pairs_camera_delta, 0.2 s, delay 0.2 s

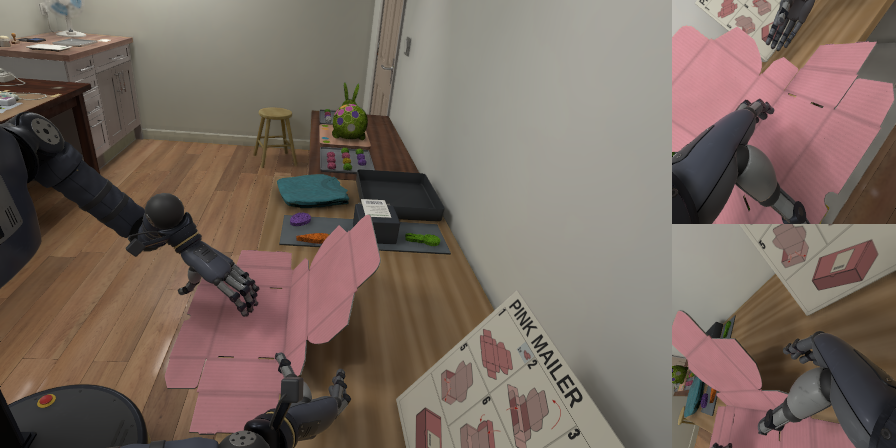R -41 242 687, -15 -35 92, 87 39 29, 95, tips 15 -8 124, 21 102 126, 4 102 125, -13 102 122, -28 101 104. L -258 173 875, -1 88 47, -92 -20 35, 96, tips 16 36 108, 21 -130 107, 4 -130 108, -12 -131 104, -31 -125 83. Base. Camera 1428, 8 -86 -50

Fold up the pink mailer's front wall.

R: position x=-39 y=+3 z=-8 rotation rx=-7.3 ry=+1.6 rz=-6.7 grip=-11 thumb thumb_x=+0 thumb_y=+4 thumb_z=+0 index index_x=+0 index_y=-2 index_z=+0 middle middle_x=+0 middle_y=-3 middle_z=+0 ring ring_x=+0 ring_y=-4 ring_z=+0 little little_x=+0 little_y=-2 little_z=+2 | L: position x=+14 y=-6 z=+6 rotation rx=-0.1 ry=+6.8 rz=+4.1 thumb thumb_x=-1 thumb_y=-4 thumb_z=+4 index index_x=+0 index_y=+7 index_z=+5 middle middle_x=+0 middle_y=+6 middle_z=+5 ring ring_x=+0 ring_y=+6 ring_z=+5 little little_x=+2 little_y=+4 little_z=+5 | base forward=+0 left=+0 turn_left=+0.0
